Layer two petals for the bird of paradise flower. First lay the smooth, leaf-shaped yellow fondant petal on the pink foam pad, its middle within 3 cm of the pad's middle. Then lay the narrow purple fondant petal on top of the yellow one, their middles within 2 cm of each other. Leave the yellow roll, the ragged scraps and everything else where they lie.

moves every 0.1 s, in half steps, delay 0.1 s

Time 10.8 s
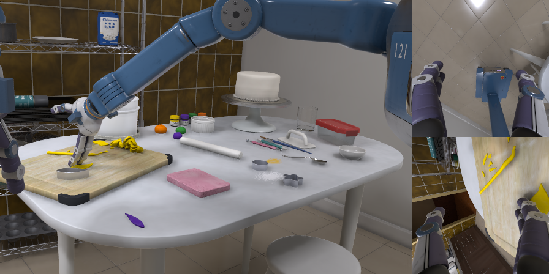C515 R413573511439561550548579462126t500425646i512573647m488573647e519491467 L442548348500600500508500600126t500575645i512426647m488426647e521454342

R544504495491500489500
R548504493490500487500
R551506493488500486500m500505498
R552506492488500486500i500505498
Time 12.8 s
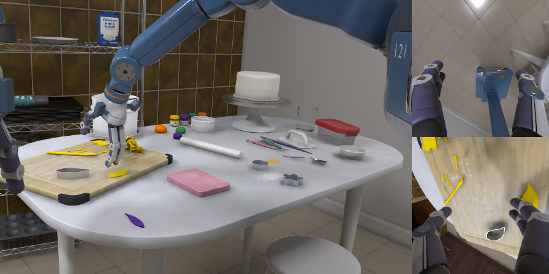C515 R435577505468591526571541443100t500440645i512557646m488558646e523476473 L442548348500600500508500600126t500575645i512426647m488426647e521454342

R538502481484502479500t500505500i500487500m500487500
R541506478483500478500t500506500i500488496m500487496
R542508479481500476500t500507500i500488491m500487491
R545512479481500476500t500509500i500486485m500486485
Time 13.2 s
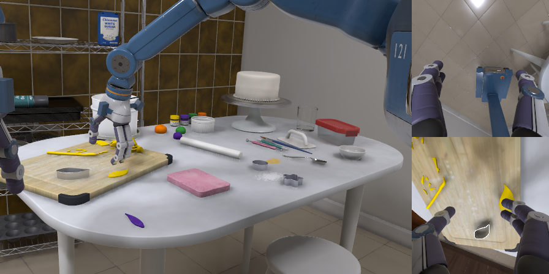C515 R441578500482597514576523439077t500447645i512541643m488540642e523477474 L442548348500600500508500600126t500575645i512426647m488426647e521454342

R548516476481500476500t500510498i500488488m500489488
R549520478484502476500t500510494i500496493m500497493
R545518479487502479500t500510491i500497498m500497498
R542518482488500480500t500511487i500498499
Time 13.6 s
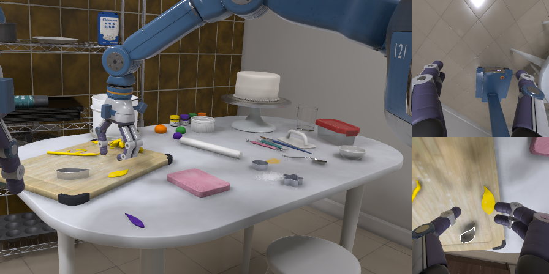C515 R447581496496600503578505437054t500460640i512531631m488531631e522482475 L442548348500600500508500600126t500575645i512426647m488426647e521454342

R539514485490500485500t500511491i500499500m500499500
R537512488t500507500i500495499m500496499
R532510492497500494500t500495504i500499500m500499500
Rt500499498m500499500
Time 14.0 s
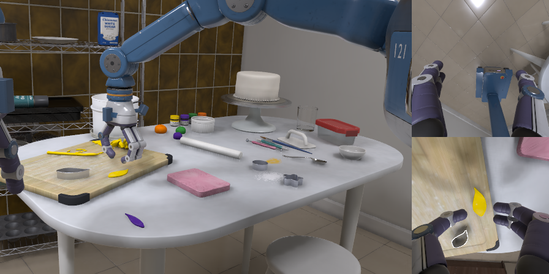C515 R450582494502600499578498438042t500468635i512527630m488528630e522484475 L442548348500600500508500600126t500575645i512426647m488426647e521454342

Rt500501494
Rt500504495
R523514494498498496500t500503498i500497499m500497499
R523524494498496496500i500501500m500501500
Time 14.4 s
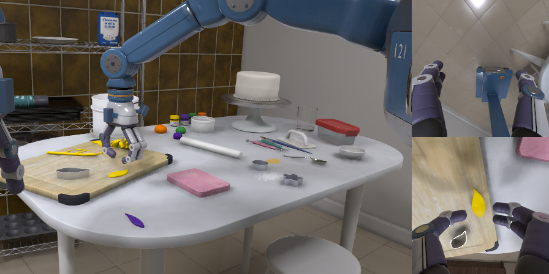C515 R450582494502600498579497438041t500470630i512527630m488528630e522484475 L442548348500600500508500600126t500575645i512426647m488426647e521454342

R524534492500494494500i500501500m500501500
R527542492501492496500
R528540491500494497500
R528532494
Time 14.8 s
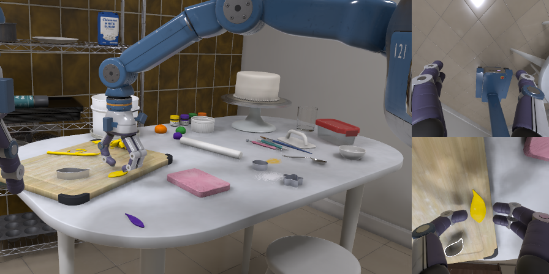C515 R450589494503600499581497442040t500471630i512528630m488528630e521490474 L442548348500600500508500600126t500575645i512426647m488426647e521454342

R527522495498500496500
R528518494
R528514494
R530514492
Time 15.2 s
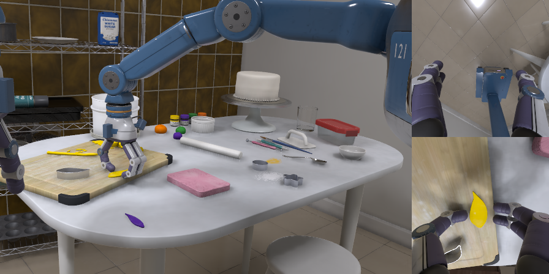C515 R449591494503600499582497442040t500471629i512528630m488528630e521493474 L442548348500600500508500600126t500575645i512426647m488426647e521454342

hold
hold
hold
R535508492t500498501
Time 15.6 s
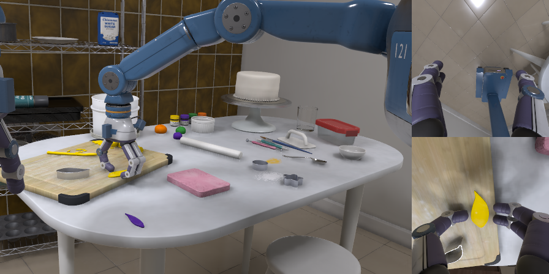C515 R449591494502600499582498442039t500472629i512528630m488528630e520494474 L442548348500600500508500600126t500575645i512426647m488426647e521454342

R537504491t500505501i500494500m500494500
R535506492t500511500i500488500m500488500
Rt500511500m500488500
R534512491t500499500i500501500m500501500
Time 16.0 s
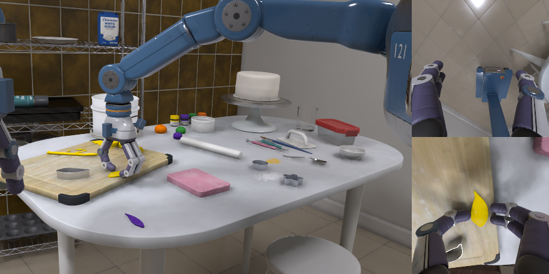C515 R449591494503600499582497442022t500480629i512519631m488519631e521493474 L442548348500600500508500600126t500575645i512426647m488426647e521454342

Rt500498500i500497500m500496500
R532512492t500499500i500497500
Rt500503500
Rt500505500m500498500
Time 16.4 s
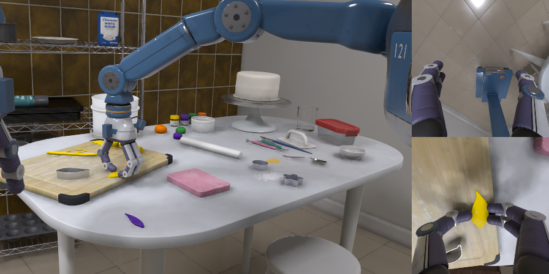C515 R449591494502600499582497442021t500479629i512517631m488517631e521493474 L442548348500600500508500600126t500575645i512426647m488426647e521454342

Rt500501500
hold
hold
Rt500501500
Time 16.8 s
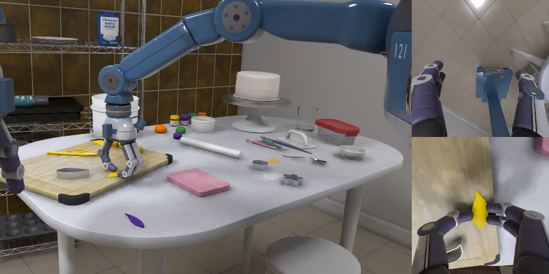C515 R449591494502600499582497442019t500480629i512517631m488517631e521493474 L442548348500600500508500600126t500575645i512426647m488426647e521454342

Rm500498500
hold
Ri500499500
hold
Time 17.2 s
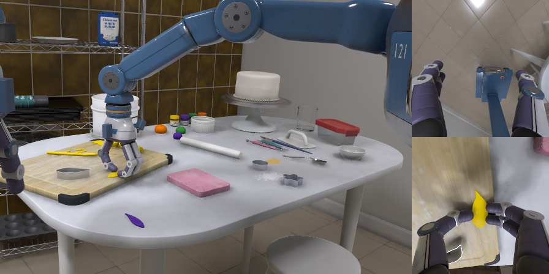C515 R449591494502600499582497442018t500481629i512516631m488516631e521493474 L442548348500600500508500600126t500575645i512426647m488426647e521454342

hold
R532508492i500499500
R532506492
R532504492t500501500
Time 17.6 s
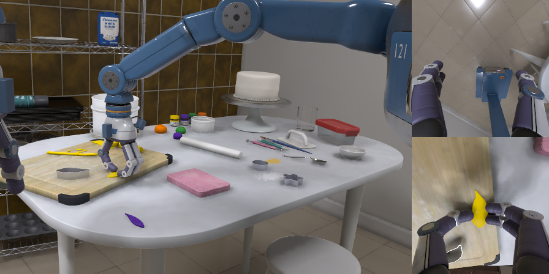C515 R449591494503600499582497442018t500481629i512516631m488515631e521493474 L442548348500600500508500600126t500575645i512426647m488426647e521454342

R532500492i500499499m500499499
R532494492
R531488491m500499499
R530484492498500496500i500499500
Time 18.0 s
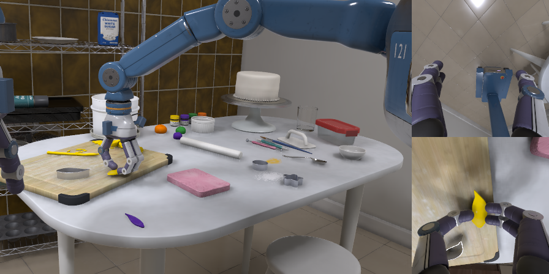C515 R449588494502600499581497442017t500481629i512515630m488515630e521490474 L442548348500600500508500600126t500575645i512426647m488426647e521454342

R528480494
R530484495
R530488492m500499500
R530498492
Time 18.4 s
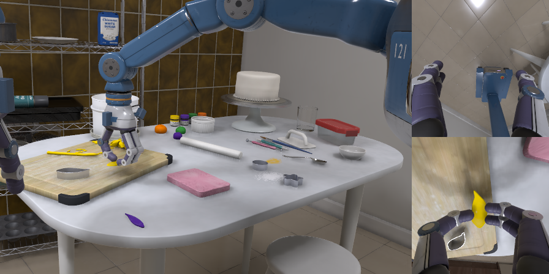C515 R449583494502600498582497442017t500481630i512515630m488514630e521486475 L442548348500600500508500600126t500575645i512426647m488426647e521454342

Rt500501500
Ri500499500
R528508494
hold
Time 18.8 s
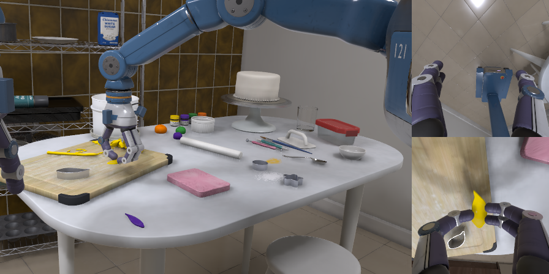C515 R449583494503600498582497442016t500481630i512515631m488514630e521486474 L442548348500600500508500600126t500575645i512426647m488426647e521454342

R528506494500502497500
R532500495501512499500
R537492499501526499500
R542488502500536500500
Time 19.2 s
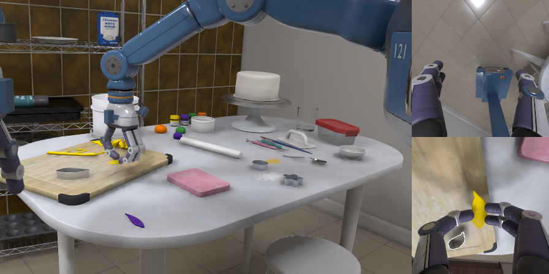C515 R451582494502600499576498435016t500481630i512515631m488514630e523482475 L442548348500600500508500600126t500575645i512426647m488426647e521454342

R551492502500542500500
R557494502500552500500
R560492504501560499500
R567492506501568499500
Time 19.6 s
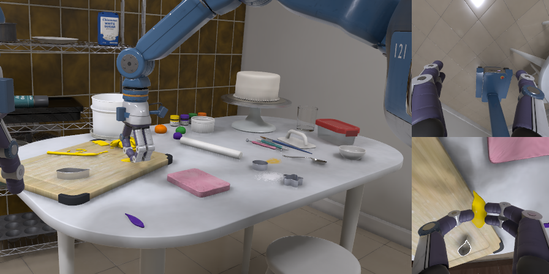C515 R461581494501600498549498413016t500481630i512514631m488514630e527471479 L442548348500600500508500600126t500575645i512426647m488426647e521454342

R575494506501576501500
R581498505501582501500
R585500504501586499500
R584502505500584497500
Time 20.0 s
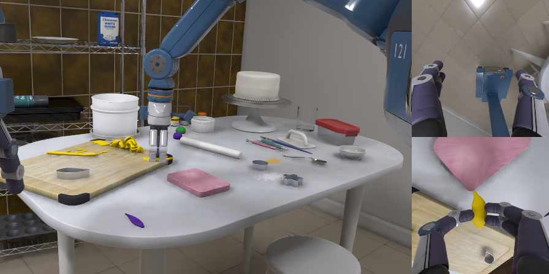C515 R476581495499600498496498400016t500481630i512514631m488514630e535462486 L442548348500600500508500600126t500575645i512426647m488426647e521454342

R582504507501582499500
R577506507501574499500
R569508506503566497500
R561508506501558496500
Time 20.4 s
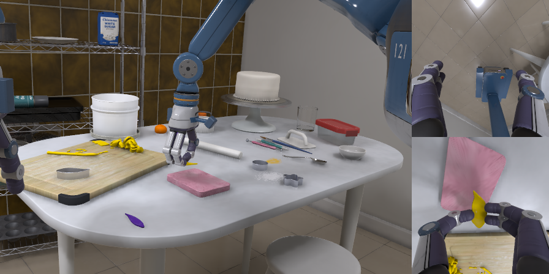C515 R490583495499600499446498416016t500482630i512514631m488514630e544458496 L442548348500600500508500600126t500575645i512426647m488426647e521454342

R551510505500550497500
R541514503501540499500
R535514504501534499500
R524508504501520499500
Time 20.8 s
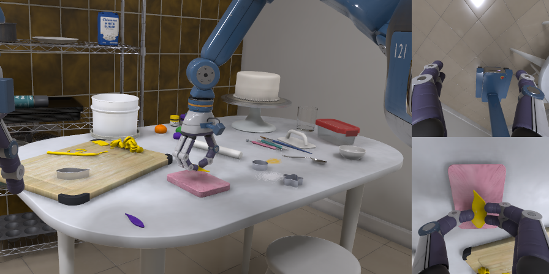C515 R497586496499600499423499436016t500482630i512514631m488514630e548460500 L442548348500600500508500600126t500575645i512426647m488426647e521454342

hold
hold
hold
hold
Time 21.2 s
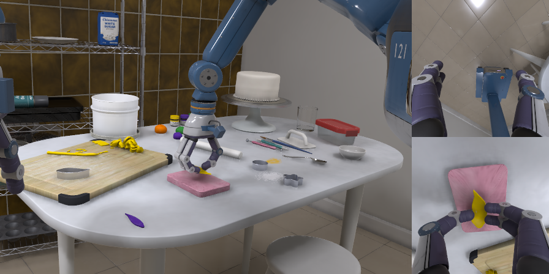C515 R498587496500600499421499438016t500482630i512514631m488514630e548460501 L442548348500600500508500600126t500575645i512426647m488426647e521454342

hold
hold
hold
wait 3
R513504501
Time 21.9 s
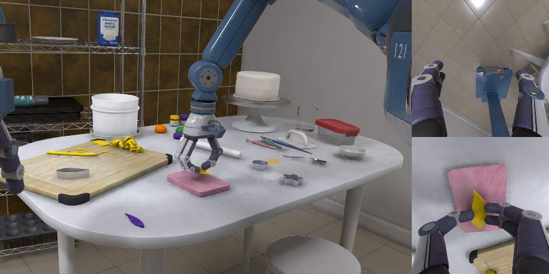C515 R498587496500600499422499438016t500482630i512514631m488514630e548460501 L442548348500600500508500600126t500575645i512426647m488426647e521454342

R513514501
R511520503
R511518503
R511512503
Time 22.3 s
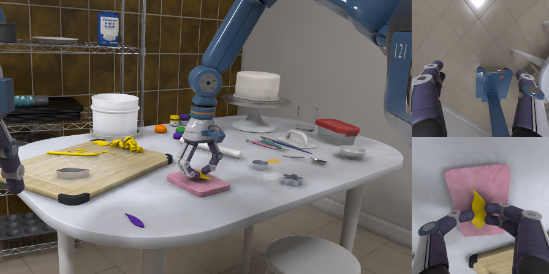C515 R498591496500600499422499438016t500482630i512514631m488514630e545462500 L442548348500600500508500600126t500575645i512426647m488426647e521454342

R510504501
R510500501t500499500i500502500m500502500
R511498503t500495500i500507500m500507500
Rt500493500i500510500m500510500
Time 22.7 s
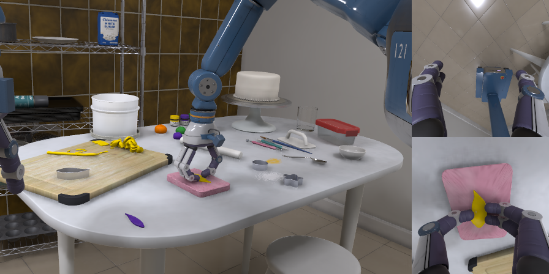C515 R498592496500600499422499438019t500480630i512516631m488516630e544463499 L442548348500600500508500600126t500575645i512426647m488426647e521454342

hold
hold
hold
hold
hold
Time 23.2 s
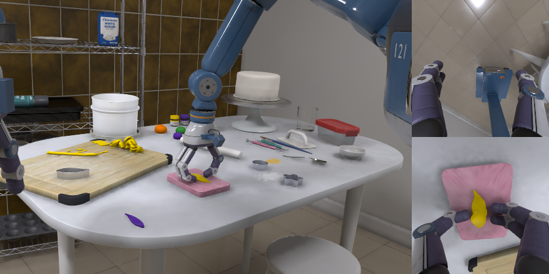C515 R498592496500600499422499438033t500474630i512524631m488524630e544463499 L442548348500600500508500600126t500575645i512426647m488426647e521454342

hold
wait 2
R511490503
R510482501
R507476493
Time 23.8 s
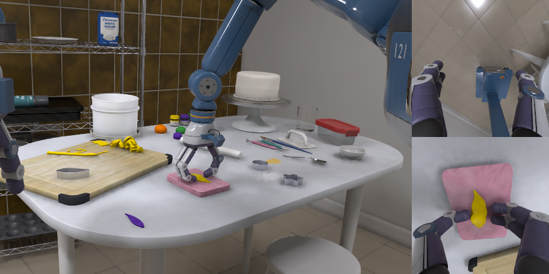C515 R498591496500600499422499438033t500474630i512524631m488524630e545462500 L442548348500600500508500600126t500575645i512426647m488426647e521454342

R501472484t500502500
R495474473t500504499i500498499m500498499
R489478462t500503500i500497500m500497500
R481482451501502501500t500504498i500497499m500497499
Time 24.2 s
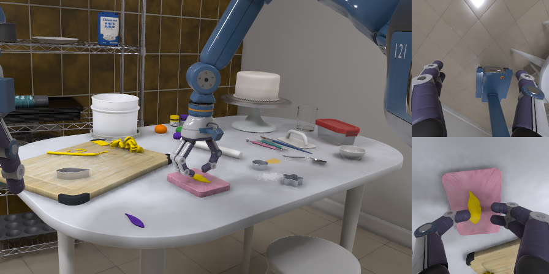C515 R496586491500600499421499438030t500477629i512524630m488523630e543458494 L442548348500600500508500600126t500575645i512426647m488426647e521454342

R473484441t500507497i500494498m500495498
R467486430t500498500i500500501m500500501
R460488420499500501500t500500501i500498500m500498500
R459490416t500497502i500501501m500501501
